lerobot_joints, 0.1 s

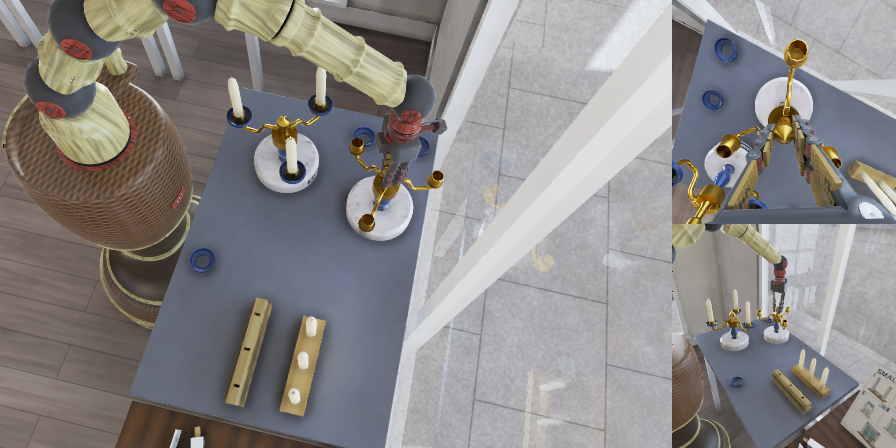R joints -15 34 15 74 0 57 157, 699 185 207, -1 -1 -100, 62 -78 0, 28. Torso joints 247. Camera 762 -411 1247, -11 38 -92, 92 39 5
{"j1.pos": -15.5, "j2.pos": 33.8, "j3.pos": 15.2, "j4.pos": 74.1, "j5.pos": -0.2, "j6.pos": 57.1, "j7.pos": 156.9, "grip.pos": 21, "t1.pos": 247.0}

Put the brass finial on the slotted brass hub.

{"j1.pos": -15.6, "j2.pos": 33.6, "j3.pos": 15.3, "j4.pos": 74.3, "j5.pos": -0.7, "j6.pos": 56.5, "j7.pos": 156.3, "grip.pos": 33, "t1.pos": 246.9}
